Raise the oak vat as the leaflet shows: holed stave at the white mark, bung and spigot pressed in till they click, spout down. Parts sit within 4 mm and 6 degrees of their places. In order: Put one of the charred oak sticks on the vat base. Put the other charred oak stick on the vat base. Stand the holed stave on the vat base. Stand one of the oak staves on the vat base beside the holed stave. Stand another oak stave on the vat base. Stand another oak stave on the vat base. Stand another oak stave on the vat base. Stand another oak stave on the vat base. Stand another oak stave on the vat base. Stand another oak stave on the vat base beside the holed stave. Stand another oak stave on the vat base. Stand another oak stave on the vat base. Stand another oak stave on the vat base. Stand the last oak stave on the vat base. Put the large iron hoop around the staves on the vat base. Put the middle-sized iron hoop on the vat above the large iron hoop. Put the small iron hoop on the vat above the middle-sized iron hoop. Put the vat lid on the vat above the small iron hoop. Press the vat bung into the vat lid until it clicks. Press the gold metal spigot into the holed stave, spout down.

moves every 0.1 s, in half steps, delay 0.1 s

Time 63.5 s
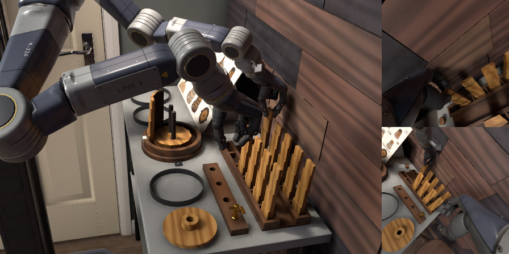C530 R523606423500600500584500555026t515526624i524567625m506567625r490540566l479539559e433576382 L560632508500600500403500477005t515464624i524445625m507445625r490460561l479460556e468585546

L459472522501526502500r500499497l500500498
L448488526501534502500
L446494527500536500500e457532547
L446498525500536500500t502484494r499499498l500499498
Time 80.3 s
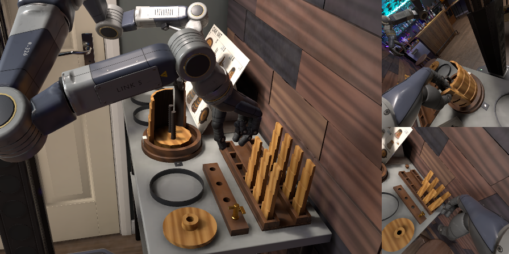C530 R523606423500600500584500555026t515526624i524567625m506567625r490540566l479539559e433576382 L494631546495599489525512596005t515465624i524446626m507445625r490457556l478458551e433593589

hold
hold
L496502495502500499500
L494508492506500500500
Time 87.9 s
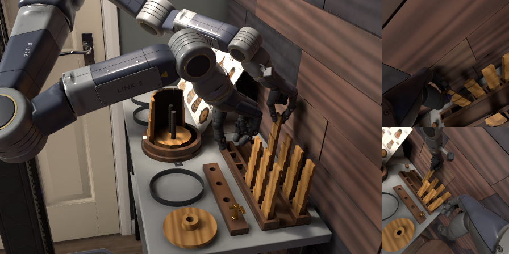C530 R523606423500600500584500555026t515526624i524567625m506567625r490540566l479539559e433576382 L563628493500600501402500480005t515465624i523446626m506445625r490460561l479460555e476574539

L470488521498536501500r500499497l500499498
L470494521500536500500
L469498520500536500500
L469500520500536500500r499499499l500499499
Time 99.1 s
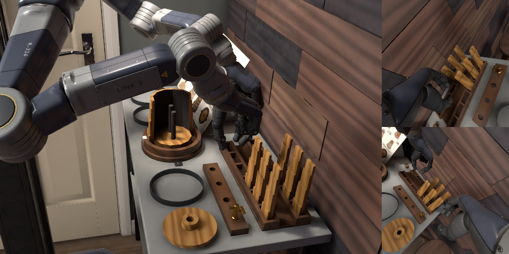C530 R523606423500600500584500555026t515526624i524567625m506567625r490540566l479539559e433576381 L538624487500600500404500527024t515472624i523434626m507434625r490459566l479461560e468583559

L522498469501464497500
L520498470501464497500e523472440
L520502470500466500500
L520510470500466500500
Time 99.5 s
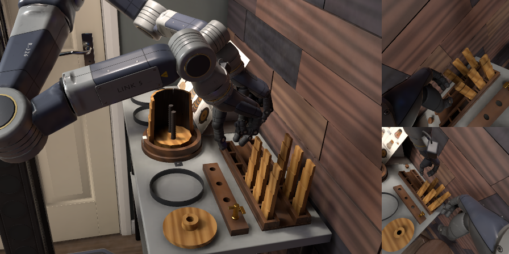C530 R523606423500600500584500555026t515526624i524567625m506567625r490540566l479539559e433576381 L543624479500600501400500500024t515472624i523434626m507434625r490459566l479461560e473578546

L517518473499468498500
L511520485499480498500
L502522495499492498500
L498512501
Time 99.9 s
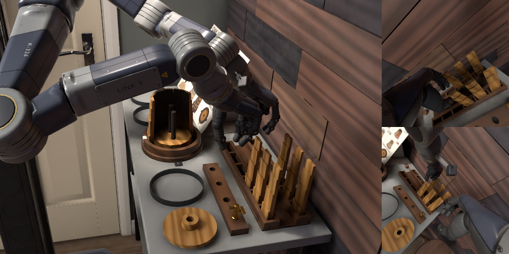C530 R523606423500600500584500555026t515526624i524567625m506567625r490540566l479539559e433576382 L547628473500600501402500478024t515472624i523434626m507434625r490459566l479461560e475574533

hold
hold
hold
L498506501
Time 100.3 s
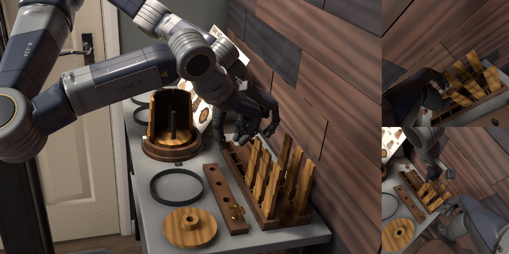C530 R523606424500600500584500555026t515526624i524567625m506567625r490540566l479539559e433576382 L547630473501600500403501477024t515472624i523434626m507434625r490459566l479461560e475574532

L496514502
L496522500
L496528500t500496500i500505500m500504500
L494524502t500495500i500506500m500505500
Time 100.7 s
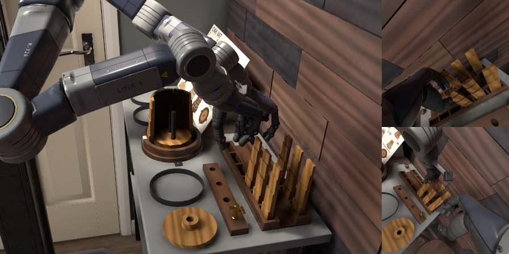C530 R523606423500600500584500555026t515526624i524567625m506567625r490540566l479539559e433576382 L547633473501600500403501477024t515472624i523434626m507434625r490459566l479461560e474575531

L494516502t500495500i500506500m500505500
Lt500496500i500506500m500505500
L498500501t500496500i500506500m500505500
Lt500496500i500506500m500505500
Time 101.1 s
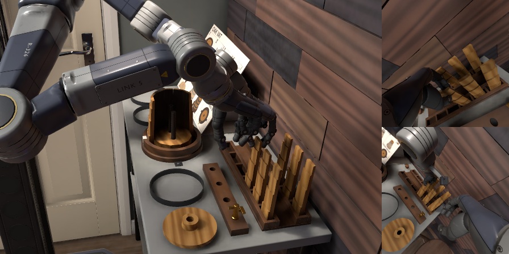C530 R523606423500600500584500555026t515526624i524567625m506567625r490540566l479539559e433576382 L547637473500600500403501477012t515467624i523441626m507440625r490459566l479461560e473576530

Li500503500m500506500
Lt500500499i500501499m500503500
Lt501492497i499505498m499503498l500500499
Lt502485495i499508497m499504497r500500497l501500497
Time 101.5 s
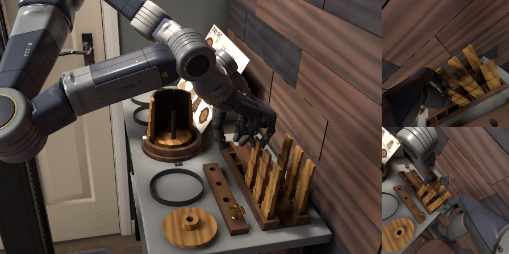C530 R523606423500600500584500555026t515526624i524567625m506567625r490540566l479539559e433576382 L547637473501600500403501477007t515467625i524444626m507444626r490459566l479461560e473576530

L496496502t502480494i498510497m499507496
L496486502r500500497l501499497
L497472503t502482494r500500497l501499497
L497452503501502502500i498510496
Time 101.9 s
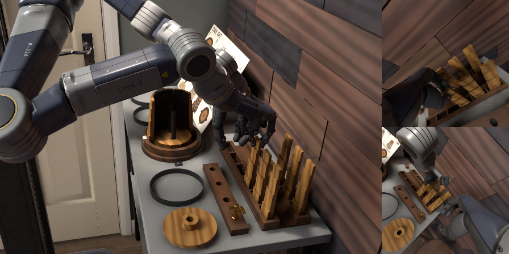C530 R523606423500600500584500555026t515526624i524567625m506567625r490540566l479539559e433576382 L547636473501600500403501477005t515464624i524445626m506444625r490459563l479461557e473576530

L494440507501508502500r500500497l500500498
L490452513500520500500e508498540
L484474520500530500500r500499497l500500498e503510553
L482490523498536501500e496516556
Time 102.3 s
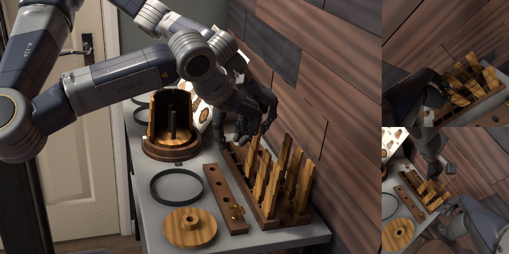C530 R523606423500600500584500555026t515526624i524567625m506567625r490540566l479539559e433576382 L546626474500600501401500485005t515464624i524445626m506444625r490459559l479460554e475575536

L481496521498536501500
L481498521500536500500r499499498l500499499
L481498521500538500500
L481498521500538500500
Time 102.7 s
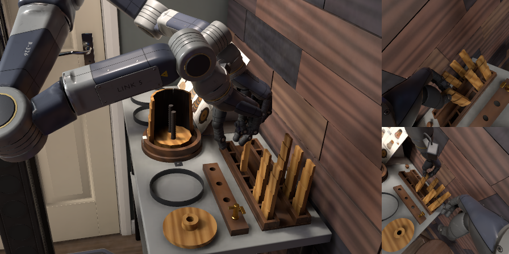C530 R523606423500600500584500555026t515526624i524567625m506567625r490540566l479539559e433576382 L543625478500600500401500512005t515464624i524445626m506444625r490458557l479460552e473579548

L481498521500536500500r500499499l500499499
L482498523500536500500
L482498523500536500500
L482498523498536501500e492500538
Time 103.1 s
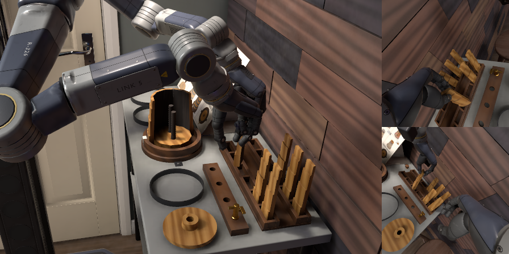C530 R523606423500600500584500555026t515526624i524567625m506567625r490540566l479539559e433576382 L539624483500600501408500540005t515464624i524445626m506444625r490457556l478459551e469582558

L481498521498536501500
L482498523500536500500
L481498521500538500500
L482498523500538500500
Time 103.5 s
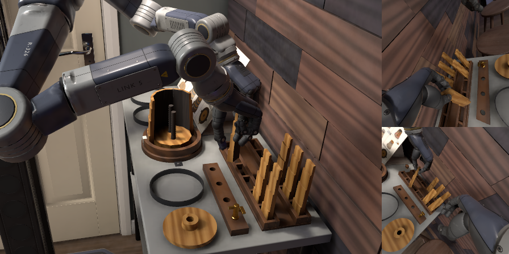C530 R523606423500600500584500555026t515526624i524567625m506567625r490540566l479539559e433576382 L535625487500600500423500563005t515464624i524445626m506444625r490457556l478458551e467582566

L482498523500536500500
L479498522500536500500
L480498524500538500500
L482498523501538502500
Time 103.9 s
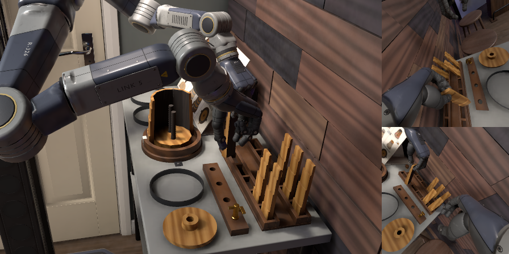C530 R523606423500600500584500555026t515526624i524567625m506567625r490540566l479539559e433576382 L531624492500600500444500583005t515464624i524445626m506444625r490457556l478458551e465582571

L482500523501536502500
L480500524500536500500
L480498524500536500500e505490511
L480498524500536500500e508486508
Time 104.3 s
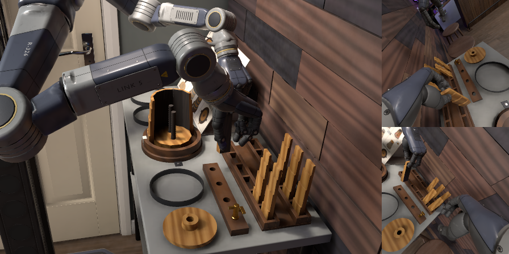C530 R523606423500600500584500555026t515526624i524567625m506567625r490540566l479539559e433576382 L528625497500600500469500595005t515464624i524445626m506444625r490457556l478458551e465581573

L480498524500538500500e506490504
L480498524500538500500e507490501
L482498523500536500500
L483498522500532500500
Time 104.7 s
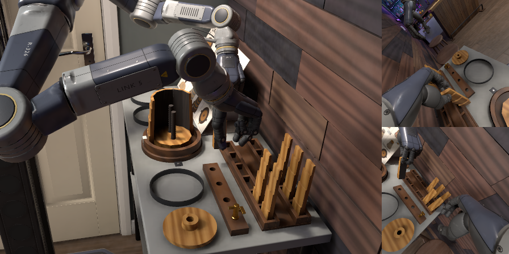C530 R523606423500600500584500555026t515526624i524567625m506567625r490540566l479539559e433576382 L523625502500600500498500600005t515464624i524445626m506444625r490457556l478458551e466579575

L482500519500530500500
L483498520500532500500
L482498523501534502500
L480498524501536502500
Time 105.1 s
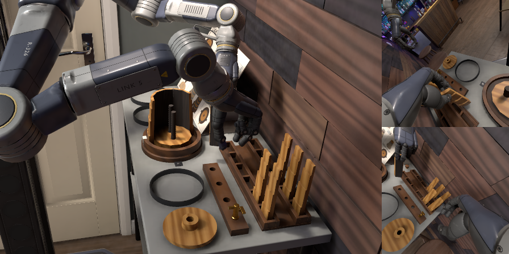C530 R523606423500600500584500555026t515526624i524567625m506567625r490540566l479539559e433576382 L520624506500600500522500597005t515464624i524445626m506444625r490457556l478458551e467577575

L480500524500536500500
L480500524500536500500
L480498524500536500500
L480498526500538500500e514482498
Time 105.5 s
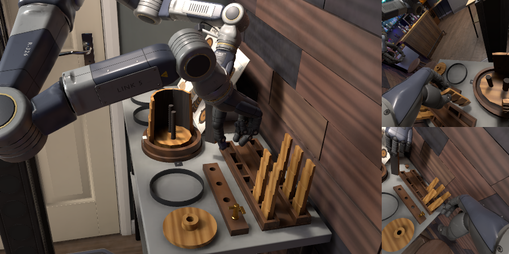C530 R523606423500600500584500555026t515526624i524567625m506567625r490540566l479539559e433576382 L516625511500600500548500588005t515464624i524445626m506444625r490457556l478458551e469575574

L480500526502538499500e514480498
L480500526501536502500
L483498527499536503500i497511495
L485500526499536503500
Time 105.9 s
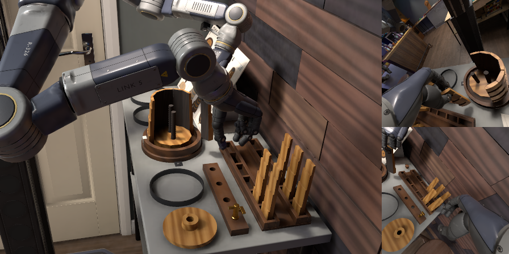C530 R523606423500600500584500555026t515526624i524567625m506567625r490540566l479539559e433576382 L513625516500600500571500570005t515464624i524445626m506444625r490457556l478458551e471572574

L487502525500536504500
L489502524500536504500
L489502526498536505500
L489502526499536507500
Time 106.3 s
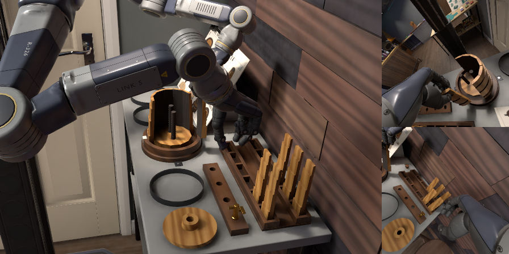C530 R523606423500600500584500555026t515526624i524567625m506567625r490540566l479539559e433576382 L510625522497600499588503548005t514464624i523445626m506444625r490457556l478458551e474570572

L491502525499536507500
L493502525499534507500e516482482
L494502522499530507500e516476487
L494502518498524505500e512480488
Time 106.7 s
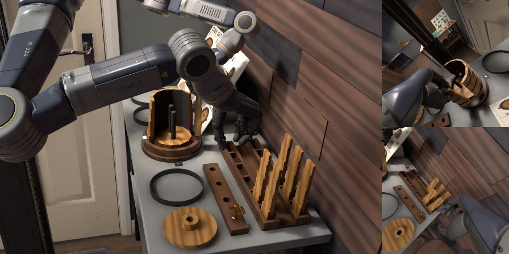C530 R523606423500600500584500555026t515526624i524567625m506567625r490540566l479539559e433576382 L509626527491600499597509522005t514464624i523445626m506444625r490457556l478458551e477567568

L495500513499518503500e509484492
L495500509499510503500
L496500506500504500500
L497500503500502500500
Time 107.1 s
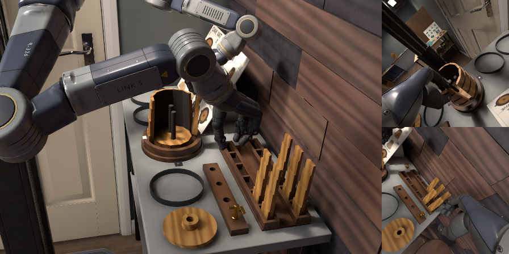C530 R523606423500600500584500555026t515526624i524567625m506567625r490540566l479539559e433576382 L508626530488599499599512508005t514464624i523445626m506444625r490457556l478458551e479564567

hold
hold
L494500507502486499500
L490504513504474498500
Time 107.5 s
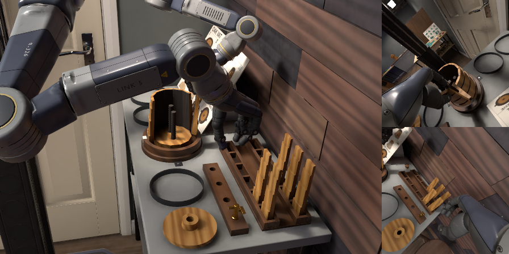C530 R523606423500600500584500555026t515526624i524567625m506567625r490540566l479539559e433576382 L508626530487599500599513507005t514464624i523445626m506444625r490457556l478458551e479564567

L488508514502476499500
L492508512500484500500
L497504508500492500500
L502504504500496500500
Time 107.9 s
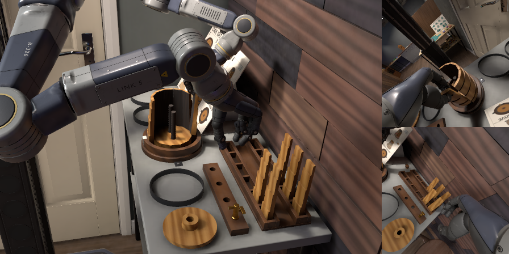C530 R523606424500600500584500555026t515526624i524567625m506567625r490540566l479539559e433576382 L507628533488599499597512523005t514464624i523445626m506444625r490457556l478458551e476567572

L503504501
L501502502500498500500
L502502504
L500504504499498498500
